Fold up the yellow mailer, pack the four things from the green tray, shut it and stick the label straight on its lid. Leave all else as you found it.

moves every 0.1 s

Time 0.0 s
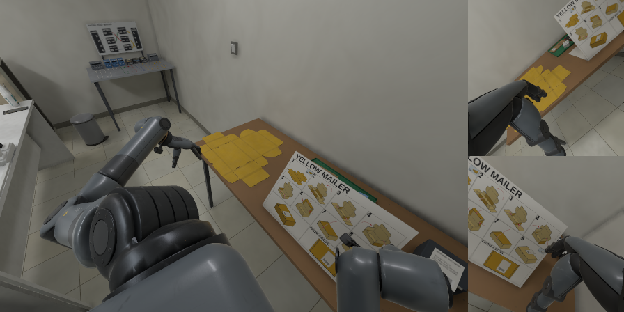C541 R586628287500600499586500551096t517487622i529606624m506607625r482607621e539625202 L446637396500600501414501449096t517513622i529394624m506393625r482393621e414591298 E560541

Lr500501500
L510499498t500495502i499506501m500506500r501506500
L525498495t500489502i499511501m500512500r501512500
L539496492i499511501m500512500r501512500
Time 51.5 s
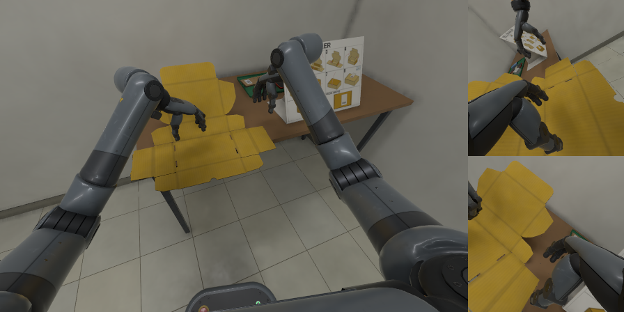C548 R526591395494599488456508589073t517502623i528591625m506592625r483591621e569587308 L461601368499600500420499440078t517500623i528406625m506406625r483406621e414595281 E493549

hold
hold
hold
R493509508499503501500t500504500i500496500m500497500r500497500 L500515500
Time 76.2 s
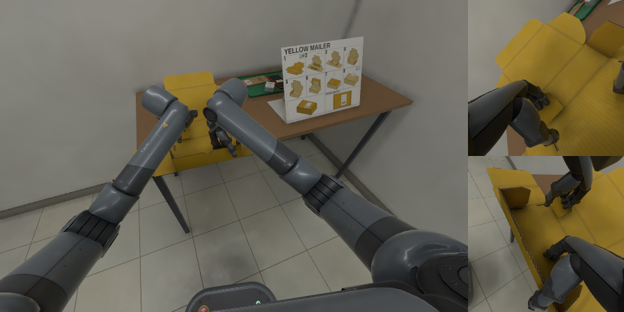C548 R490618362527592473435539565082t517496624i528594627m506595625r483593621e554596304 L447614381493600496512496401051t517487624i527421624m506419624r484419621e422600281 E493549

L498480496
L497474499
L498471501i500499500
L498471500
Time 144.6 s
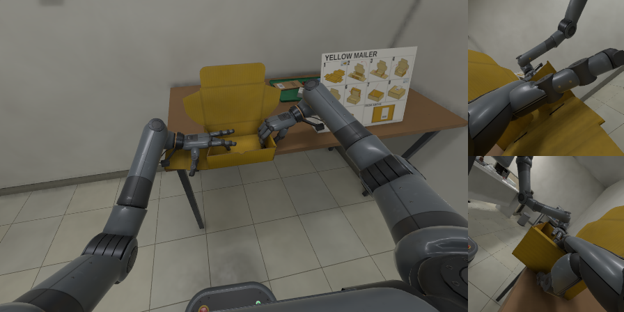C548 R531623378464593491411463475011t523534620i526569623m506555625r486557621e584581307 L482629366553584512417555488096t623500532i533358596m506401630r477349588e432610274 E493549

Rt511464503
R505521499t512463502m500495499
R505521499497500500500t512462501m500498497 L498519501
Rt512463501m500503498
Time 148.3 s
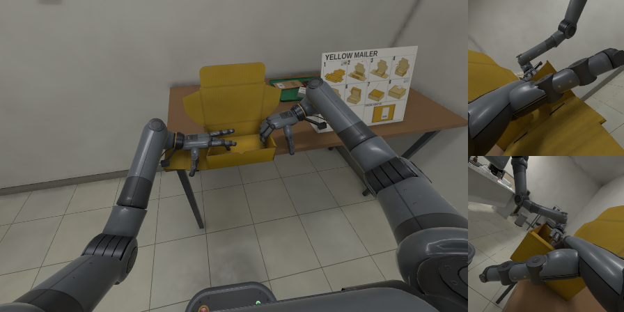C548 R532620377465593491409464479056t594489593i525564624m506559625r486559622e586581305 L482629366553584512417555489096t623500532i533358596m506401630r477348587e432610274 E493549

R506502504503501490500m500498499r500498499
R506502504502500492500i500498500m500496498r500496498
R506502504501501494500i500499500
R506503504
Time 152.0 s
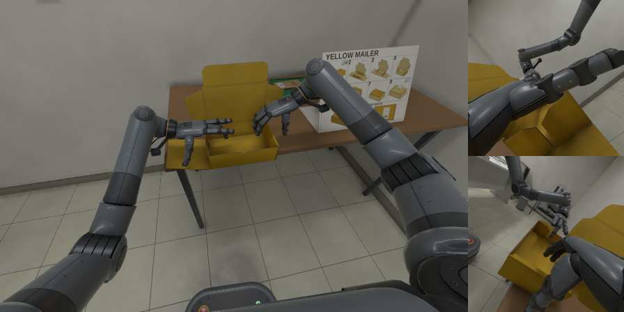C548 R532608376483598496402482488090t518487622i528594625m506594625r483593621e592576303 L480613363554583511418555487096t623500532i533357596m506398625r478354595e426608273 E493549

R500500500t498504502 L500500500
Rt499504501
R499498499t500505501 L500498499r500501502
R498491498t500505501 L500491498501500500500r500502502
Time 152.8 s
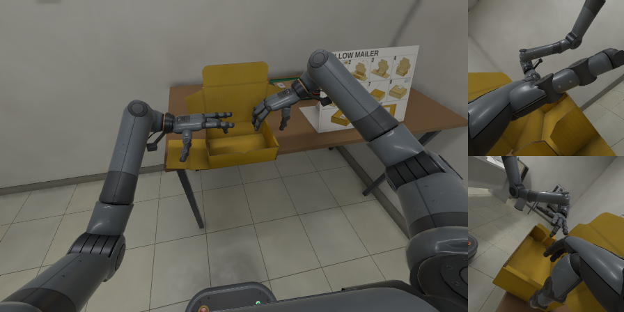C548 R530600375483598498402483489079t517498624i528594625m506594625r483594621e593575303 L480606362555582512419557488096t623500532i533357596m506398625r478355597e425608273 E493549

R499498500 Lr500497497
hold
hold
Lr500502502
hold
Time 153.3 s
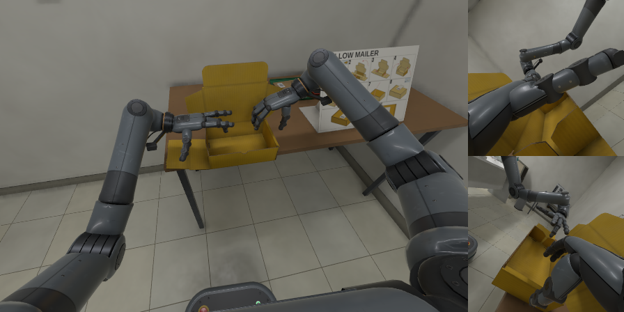C548 R530600375483598498402483489077t517500624i528594625m506594625r483594621e593574303 L480606362556582512419557488096t623500532i533357596m506398625r478354595e425608273 E493549

R500500499 L500499499
R500499498 L501498497
hold
hold
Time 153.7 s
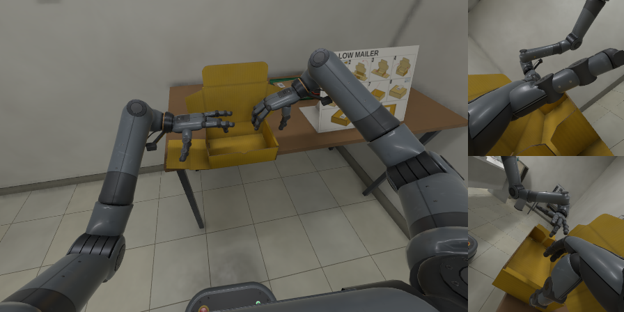C548 R530600375483598498402482489077t517500624i528594625m506594625r483594621e593574302 L480605361556582512419557488096t623500532i533357596m506398625r478356597e425608273 E493549

hold
R496500499500506498500 L495496493501493503500t497505516i498515514m500502499r502523518
R491499498500512497500 L491491486501485506500t481513547i494552528m500507499r505546524
R488497496499514496500 L489487482501482507500t456514570i494554526m500511500r505546521
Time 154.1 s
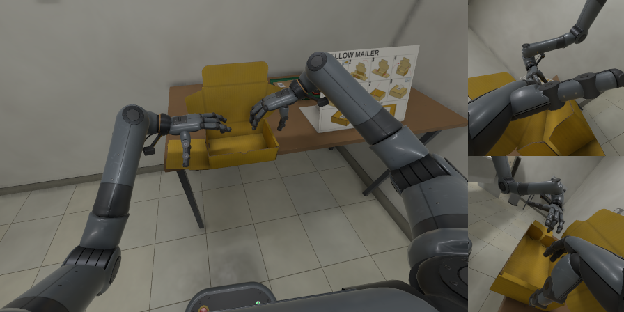C548 R527600374486599499401486500077t517500624i528594625m506594625r483594621e595575301 L478603358548585520418552477096t615509561i530386618m506402624r481386617e424611267 E493549

R488497496499514496500 L489487483501482507500t427505571i496541514m500513500r503529508
R489499498499514496500 L490488484501483507500t409489549i498521502m500513500r501514501
R489500498499513496500 L490489484501483507500i499506500m500510500r501512500
R489498498499513497500 L490489484501482506500t463487506i500505500m500505500r501512500e500509480
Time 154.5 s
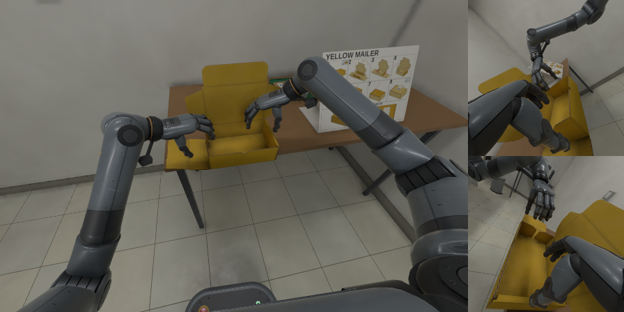C548 R523599373492600499402492520077t517500624i528594625m506594625r483594621e597575299 L472598351532589532422544456070t522503624i527417624m506417624r484411621e420615257 E493549

R488498498499514497500 L490490484501482505500t489488500m500503500r501506500e503508481
R489499498499514496500 L489491486501482505500t497488500r500505500
R489499498500514496500 L488494488500481504500t499495500r500504500
R489500498500514496500 L487496490500481503500t500492501i500506500m500503500
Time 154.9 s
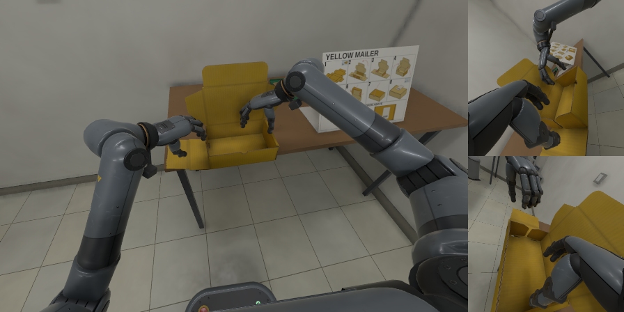C548 R518599373497600500408498540077t517500624i528594625m506594625r483594621e598574299 L467595346517590539435540436057t517492624i527419625m506419624r484418621e422618250 E493549

R489502498499513496500 L487498490500481502500t500498500i500501500m500501500r500502500
R490510498499512496500 L487500492499481500500t500496500
R490519498499511497500 L487501493499481499500t500492499i500502500m500501500
R494528499500508498500 L487503495499482498500t500498500i500498500m500499500
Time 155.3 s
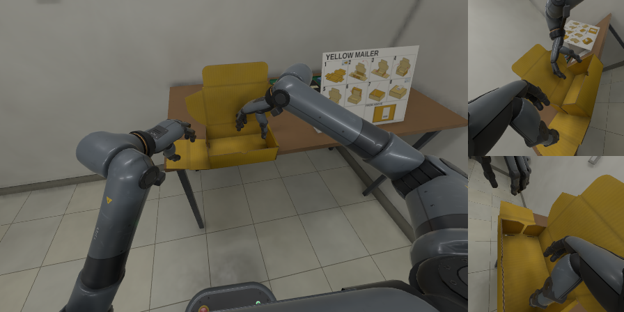C548 R514604372502600498417503555077t517500624i528594625m506594625r483594621e596575300 L461594342506591542455540420049t517486624i526422625m506420624r484419621e425621243 E493549

R497533500 L487505496500482497500
R499533500 L486506497500481496500
R500529500 L486507497499481495500
R500525500500500500500e501506496 L486508498499482495500e503502489
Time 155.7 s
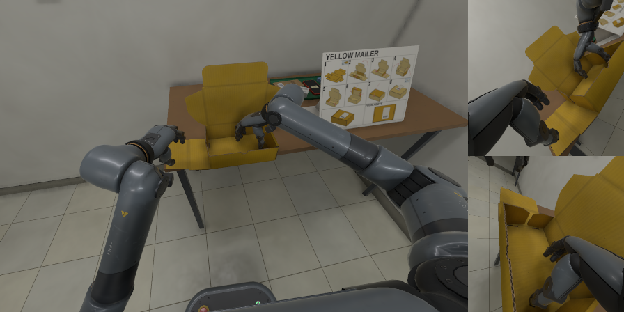C548 R514618372503600498418503557077t517500624i528594625m506594625r483594621e595581298 L455597341501591542482541411052t517487624i527419625m506419624r484419621e430623237 E493549

R500522500 L486507498500482495500e500501490
R500518500 L486507498500482495500e501501492
R500515499 L487506498499483495500e496500495
R501512499 L492505499499489497500e493499498
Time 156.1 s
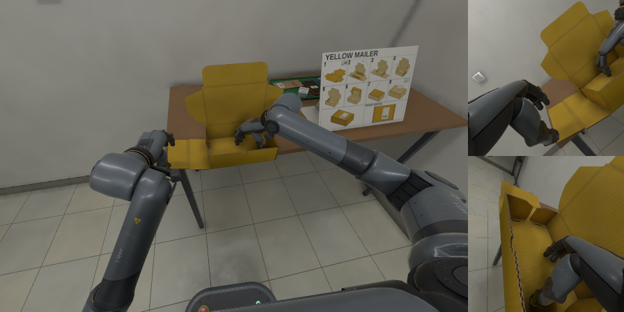C548 R513622373501600500418501557077t517500624i528594625m506593624r483594621e595582297 L449600340497591541508541409052t517487624i527419625m506419624r484419621e429623234 E493549

hold
R501511499m500502501
hold
hold
Rm500503501
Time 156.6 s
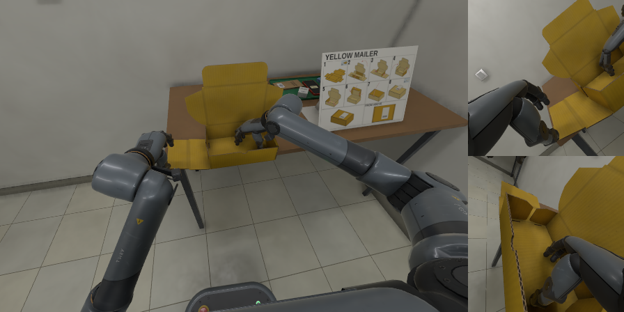C548 R513622373500600501418500557077t517500624i528594625m506593624r483594621e596583297 L449600340497591541509541409052t517487624i527419625m506419624r484419621e428623234 E493549

Rm500503502 L499501503
hold
Ri500500499m500504502 L499501503
hold
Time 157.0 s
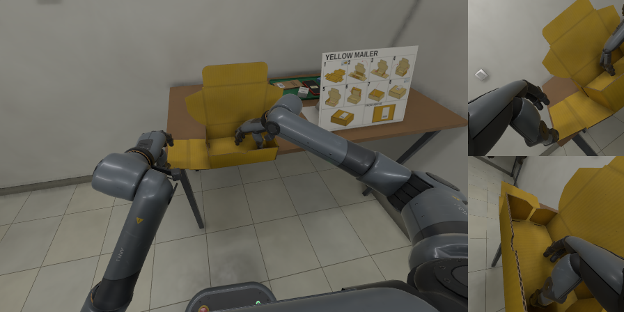C548 R513622373501600501418500557076t517500624i528593625m506592624r483594621e596583297 L449600341497591541509541409052t517487624i527419625m506419624r484419621e428623234 E493549

hold
Rm500505502
R501512499497500498500i500500501
R502514499498500500500m500506502
R502515499498500501500
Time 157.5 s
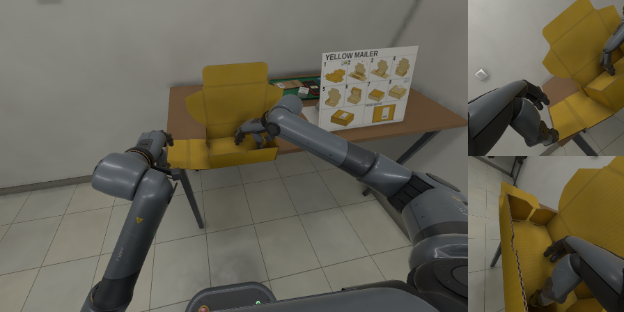C548 R513622373499600502418498557077t517500624i528594625m506592625r483594621e596583296 L449600341497591541509541409052t517487624i527419625m506419624r484419621e428623235 E493549

R502516499498500500500m500507501
hold
Rm500508501
Rt500500499m500508500
hold
Rt500499499m500509500
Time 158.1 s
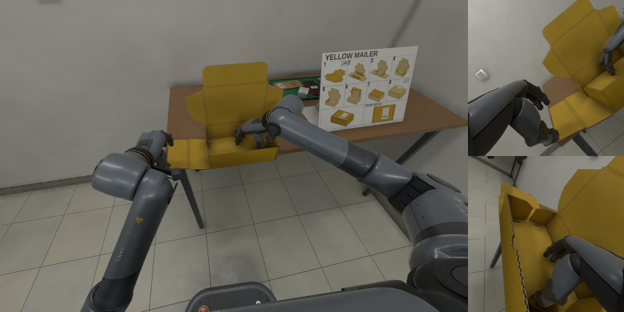C548 R513622373499600502418498557077t517500623i528594625m506593625r483594621e596583296 L449600341497591541509541409052t517487624i527419625m506419624r484419621e428623235 E493549

R501516499 L500508502503498501500
L499521500509495502500
Rt500499501 L500531499514494502500
L500535499514496502500
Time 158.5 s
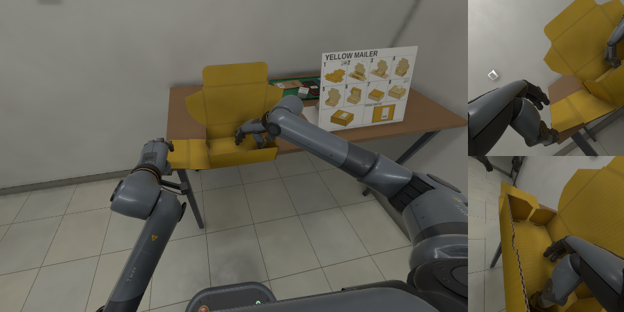C548 R513622373499600502418498557078t517500623i528594625m506594625r483594621e596583296 L448608341491584553513554417052t517487624i527419625m506419624r484419621e430623223 E493549

Rt500499501m500509501 L501534501512497502500
L501530503509499502500
L501523506505500501500
L498513511
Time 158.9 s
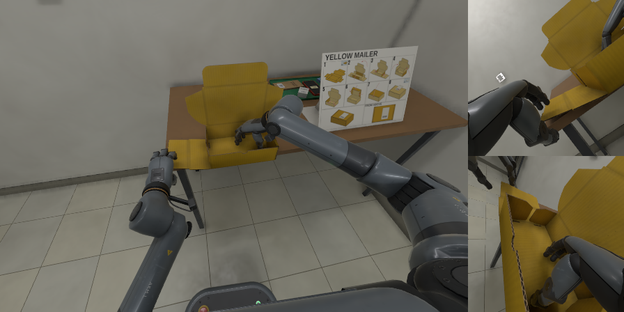C548 R513622373499600502418499557078t516500624i528594625m506595625r483594621e596583297 L448619342489578562514563423052t517487624i527419625m506419624r484419621e435622211 E493549

Rt500501500m500502500 L497507515
Rt500506501i500497500m500498500 L498503517500500500500
Rt501512501i500495501m500496500 L498501517
Rt501513501i500494500 L498497516
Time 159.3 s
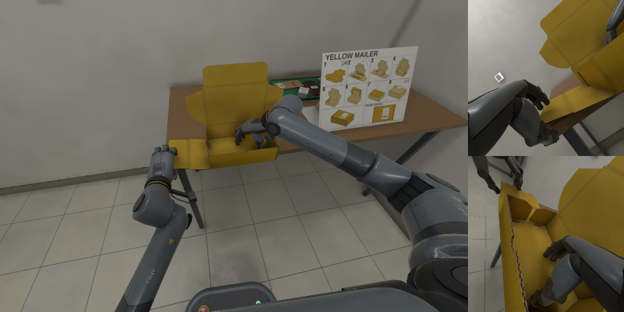C548 R513622373500600501418499557078t516499624i528592625m506595624r483594621e596583297 L447619348489578562514563424052t517487624i527419625m506419624r484419621e435623216 E493549

Rt501512500i500496500 L498492513500501500500
Rt501511501 L498484507501503500500
L500476503502504501500e484498508
Rt501508501i500499500 L505470502504504501500e487498509
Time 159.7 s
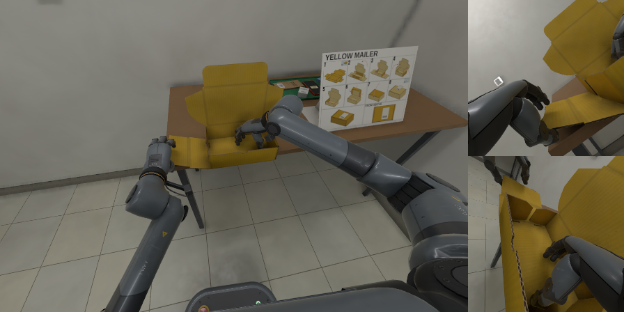C548 R513623373500600501418499557077t516500624i528590625m506595624r483594621e596583297 L447611350491576564510565425052t517488624i527419625m506419624r484419621e431623221 E493549

Rt501506500i500500501m500497500 L511467502505504500500
Rt500504500i500501500 L516468503505503500500
Rm500498500 L520470503505503501500
R502516499t500502501i500502500 L523472504505503501500t500499499
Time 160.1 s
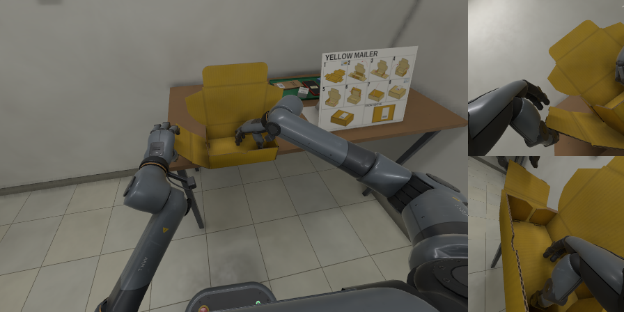C548 R513623373499600501418499557076t516499623i528591625m506593624r483594621e596583297 L454597351493570571506571430053t517488624i527419625m506419624r484419621e430623226 E493549

L526474505505503500500
Ri500502500 L530480506504503500500e501500521
Rt500501500 L533485507504503500500e496499523
L534488507503503500500t501499500e501499523
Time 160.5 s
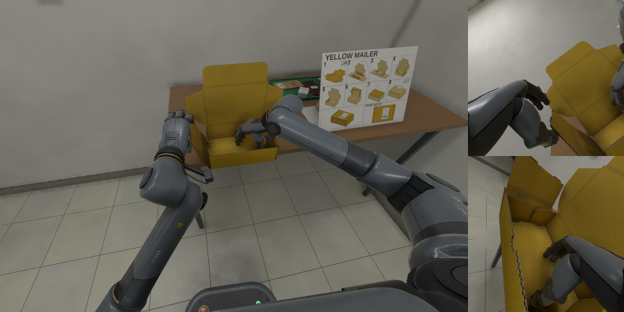C548 R513622373499600501418499557076t516500624i528591625m506593624r483594621e596583297 L467588353496565576503576435053t516488623i527419625m506419624r484419621e431623235 E493549

L536491507502503500500e500497525
L537496508501503500500e499496526
L535502508500503500500e497495525
L531507508t501499501e500496520
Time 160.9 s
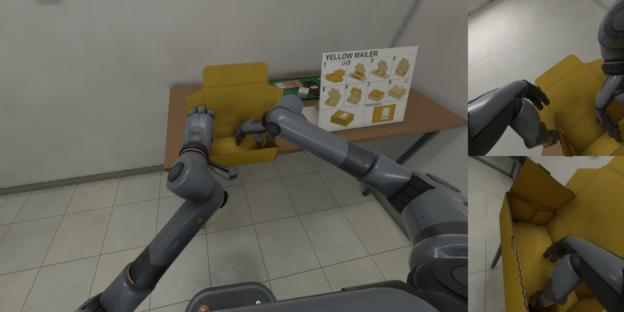C548 R513623373499600501418499557076t516500623i528591625m506593624r483594621e596583297 L482586355499564577500577436053t516488623i527419625m506419624r484419621e431622245 E493549

L522508506e503498512
L512505504500501499500t503498501
hold
hold
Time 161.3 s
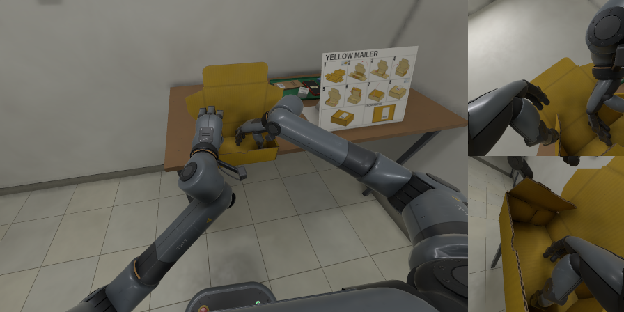C548 R513622373499600501418499557076t516500623i528591625m506593624r483594621e596583297 L486587356500564577500577436051t516486624i527419625m506419624r484419621e432621248 E493549

Lt503500500
L496506503498502500500
L487514503496506500500t503501500
Rm500500501 L480521503494509501500
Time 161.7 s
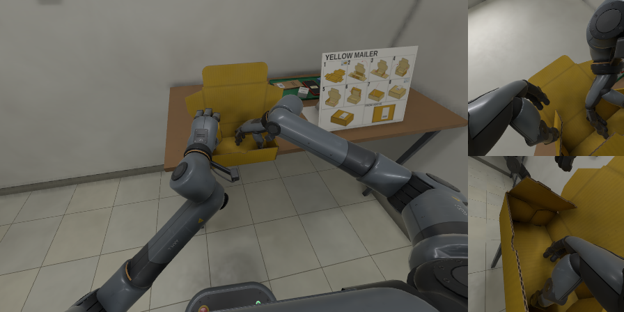C548 R513622373499600501418499557076t516500623i528591625m506594624r483594621e596583297 L483591356504567574496574433049t518485624i527419625m506419624r484419621e428621247 E493549

Ri500502500 L476525503493511501500t501503500
L480524504494513501500t501504500
L489522505496516500500
L496519506498518500500t500502500
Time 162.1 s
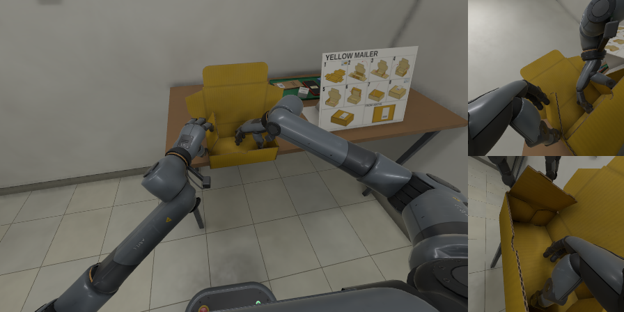C548 R513622373499600501418499557077t516499623i528592625m506593624r483594621e596583297 L476600356518572567480570431053t519488624i527418625m506419624r484419621e413617242 E493549

L500517506499518500500t498500500i500501500
L501515507499518500500
L503510508498519501500
L503505508497519502500i500503500
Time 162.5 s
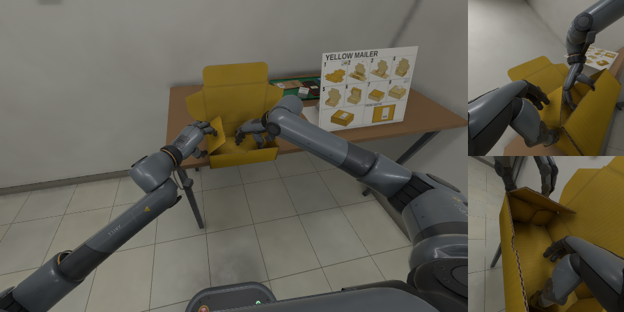C548 R513622373499600502418499557077t516499623i528592625m506593624r483594621e596583297 L477604358535573559461569438053t517488624i527418625m506419624r484419621e398606246 E493549

L503504507496519503500
L503504507496519503500
L503503508496519503500i500502500
L504503508496518503500
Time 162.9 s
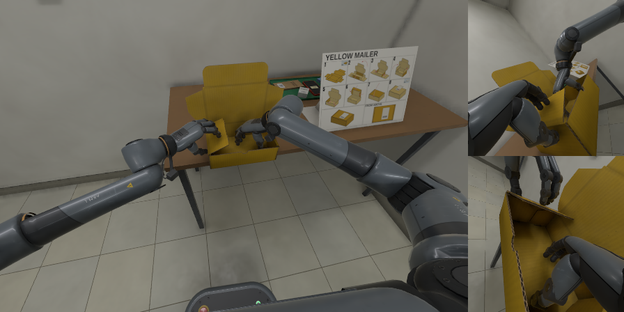C548 R514622373500600502418499557077t516499623i528592625m506593624r483594621e596583297 L479605360546577544443564449053t516489624i527419625m506419624r484419621e384583259 E493549

L503503509496518503500
L503504510496517504500t501497500e503429539
L502504510496516506500e513437538
L503505509495517508500e520447535
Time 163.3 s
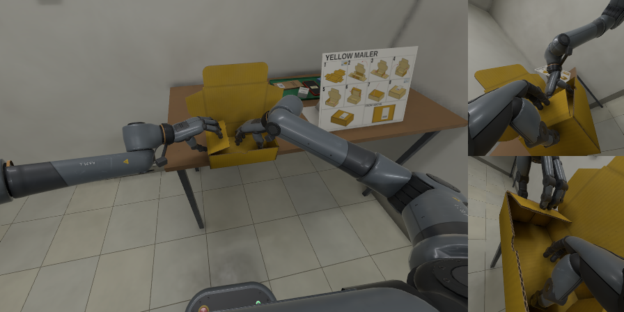C548 R513623373499600502418499557077t516499623i528592625m506593624r483594621e596583297 L479606362550582529428558462053t517489624i527420625m506419624r484419621e384554274 E493549

L504505509495517509500t500496500e527458534
L505506508495517509500
L506506508496517509500
L506507507495514512500
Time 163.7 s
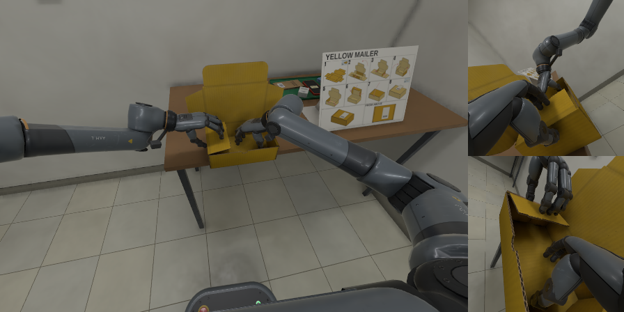C548 R513622373500600502418499557077t516499623i528592625m506593624r483594621e596583297 L479606364544589513414546478051t517487624i527420625m506419624r484419621e395539286 E493549

L507509507495509516500t499497500i500499500
L508510506496505518500
L508510506496504519500t499498500
L508512506496503518500
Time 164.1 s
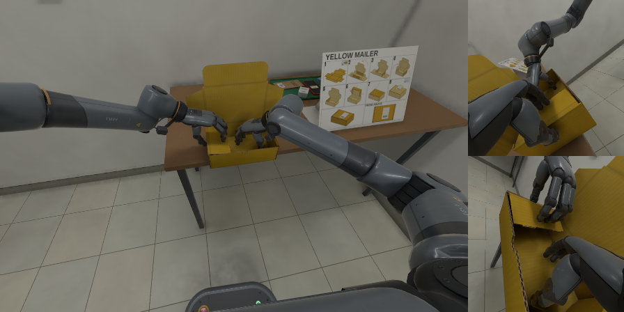C548 R513622373500600502418499557077t516499623i528592625m506593624r483594621e596583297 L480608366521598504404522482052t517487624i527419625m506419624r484419621e407529294 E493549

L507517504496501517500
L504521502497501514500m500499501
L501523500499502509500e511506508
L497524499499502506500e502512505
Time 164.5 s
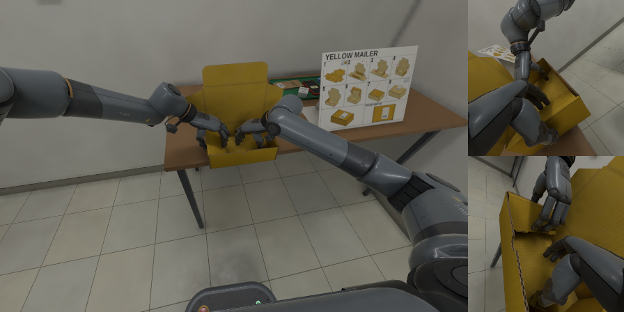C548 R513622373499600501418499557077t516499623i528592625m506593624r483594621e596583297 L479616366505600501402505483052t516486624i527419625m506418625r484419621e415527298 E493549

L493522499499502505500e500512504
L494517500499503505500t500501500m500501500e501508502
L497510501e501504501
Lt500502500e501502501
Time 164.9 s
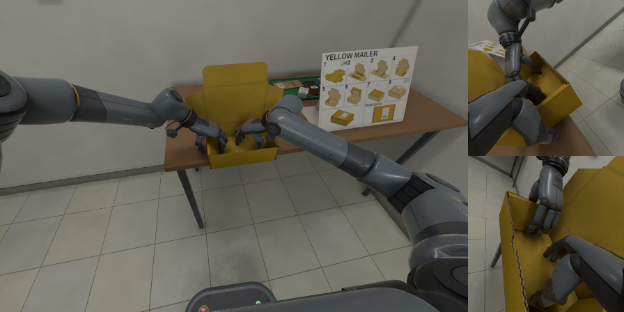C548 R513623373499600501418499557077t516499623i528592625m506593624r483594621e596583297 L477620366500600500401500486052t516487624i527419625m506418625r484419621e416530299 E493549

Lm500501500
hold
Lt515502500i499510500m500511500r501511500
Li499510501m500510501r501508502
Lt515502499m500508500r501508501
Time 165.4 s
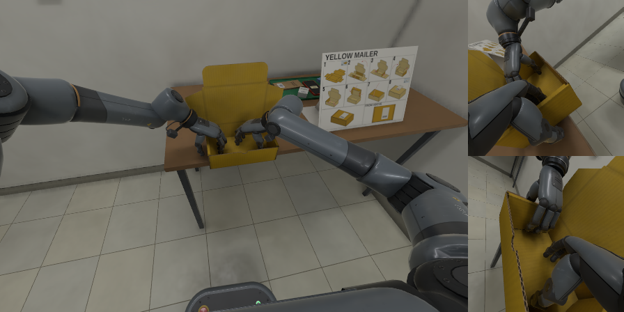C548 R513622373499600501418499557077t516499623i528592625m506593624r483594621e596583297 L477621366500600500401500486047t529489624i526425625m506425626r485427622e416531299 E493549

Lt515501498r501509501
Lt515501498i500505500m500502500r501511499
Lt515500497m500501500r501511499
Lt515500497i500505500m500502500r501512498
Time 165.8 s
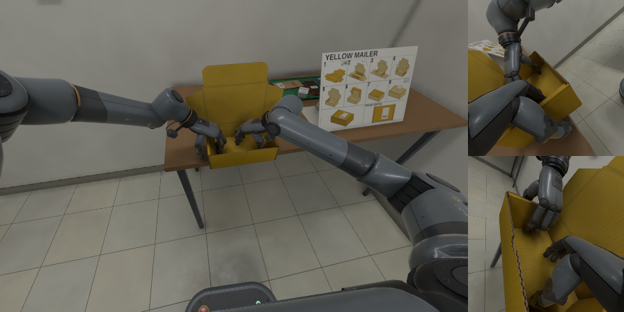C548 R513622373499600501418499557077t516499623i528592625m506593624r483594621e596583297 L477621366500600500401500486044t546490621i526430626m506428626r486434622e416531299 E493549

Lt515499496r501513497
Lt515499495r501514495
Lt514499494
Lt514498494
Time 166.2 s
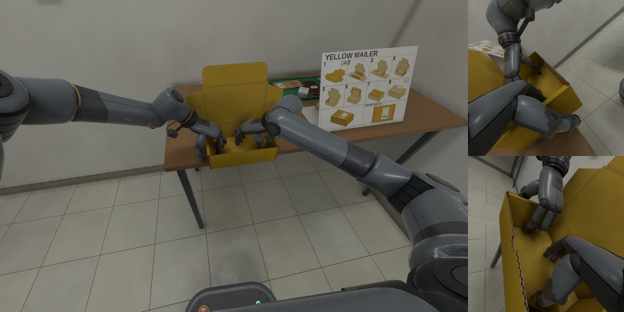C548 R513622373499600501418499557077t516499623i528592625m506593624r483594621e596583297 L478621366500600500401500487041t565488615i525432626m506429626r486440621e416531299 E493549

Lt514498493
Lt513497493
L497502502500499498500t513497492
L494501501500499493500t512497491
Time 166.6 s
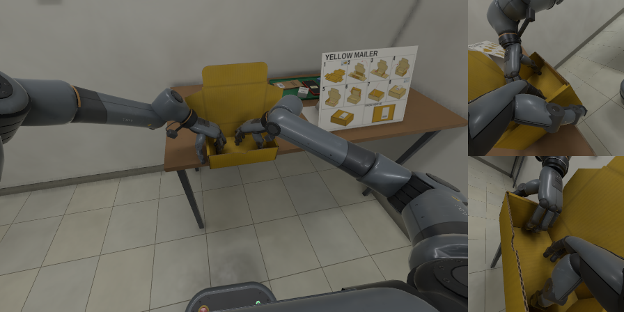C548 R513622373499600501418499557077t516499623i528593625m506593624r483594621e596583297 L477621365502600500401502487038t581485606i525432626m506429626r486440621e415531299 E493549

L490501501501499489500t510497493
L488501501501499488500t506498495
L487501501502498489500
R503516499499500500500 L488501501502498489500i500503499
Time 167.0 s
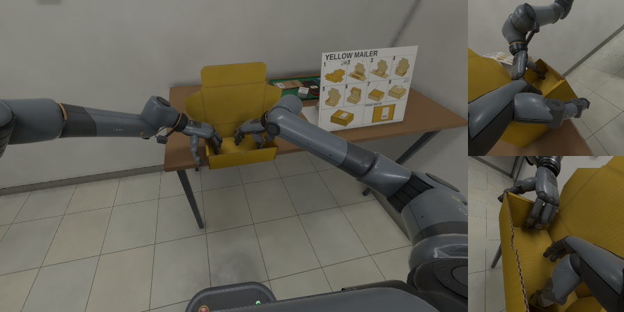C548 R513622373499600501418499557077t517500623i528593625m506594624r483594621e596583297 L475621365519598503403519487036t589483600i525431626m506429626r486435623e407537296 E493549

L489501502502498490500i500505499
L490501503501499492500
L492502503501499495500
L494501504500498498500
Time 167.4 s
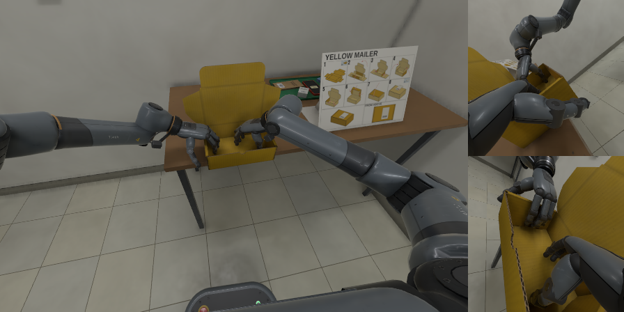C548 R513622373499600501418499557076t518501624i528593625m506595624r483594621e596583297 L474621364529596504405529488036t589483600i525431626m506429626r486435623e403543294 E493549

hold
L494501504500498500500
hold
R505517500 L493500503500498501500
R506518500 L490500503500498504500
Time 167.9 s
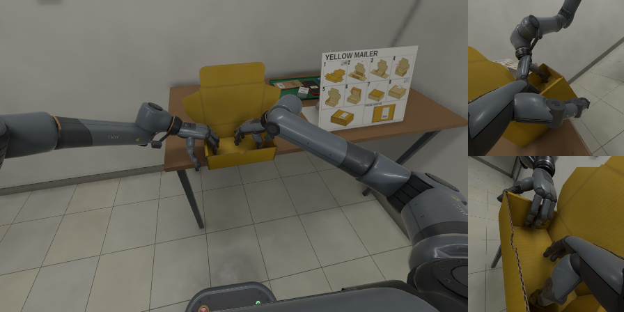C548 R513622373499600501418499557076t518502624i528593625m506595624r483594621e596583297 L474621364528596503405528487036t589483600i525431626m506429626r486435623e402543293 E493549

R507519500 L487499503500498506500
R507520500 L486498503500497506500
R507520500 L487498503499498505500r501515494
R507520500 L489497503499498505500
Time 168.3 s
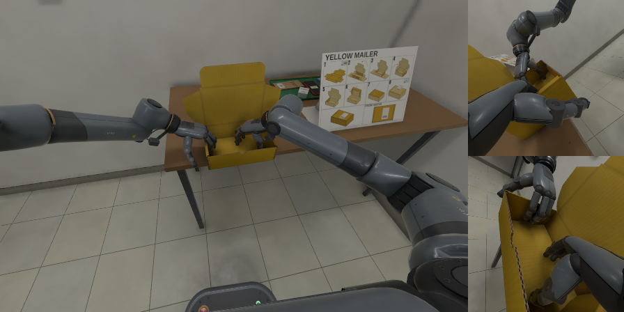C548 R513622373499600501418499557075t519502624i528593625m506596624r483594621e596583297 L471620364520598502403520486036t589483600i525433626m506429626r486436623e403539293 E493549

L491498503500498504500r501513495
R507520500 L490500503
hold
hold
